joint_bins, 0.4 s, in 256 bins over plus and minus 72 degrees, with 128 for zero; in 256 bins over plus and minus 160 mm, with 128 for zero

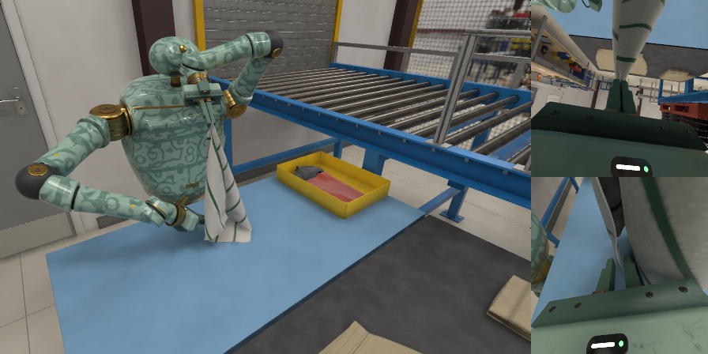R joints 87 52 -106 113 -61 37 -84, 400 -67 53, -14 82 -56, 99 16 0, 16. L joints 153 13 -93 123 -120 93 -106, 403 -33 390, 75 -17 -64, 22 97 0, 2. Torso joints 262. Base. Camera 1167 -438 655, -69 56 -46, 62 79 3

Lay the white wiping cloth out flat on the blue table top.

128 128 128 128 128 128 128 1 128 128 128 128 128 128 128 0 128 128 128 128
